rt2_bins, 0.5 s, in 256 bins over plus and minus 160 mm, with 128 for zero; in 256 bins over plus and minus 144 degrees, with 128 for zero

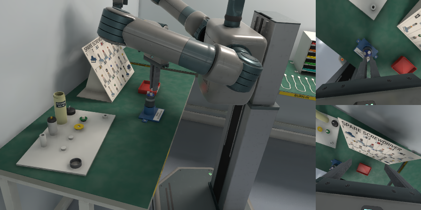R 507 -362 326, 0 0 -100, 0 -100 0, 128. L 327 -92 139, 0 0 -100, 54 -84 0, 11. Camera 440 1066 701, -10 -87 -49, -99 7 8

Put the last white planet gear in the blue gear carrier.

0 128 128 128 128 128 128 0 128 128 118 128 128 128 238
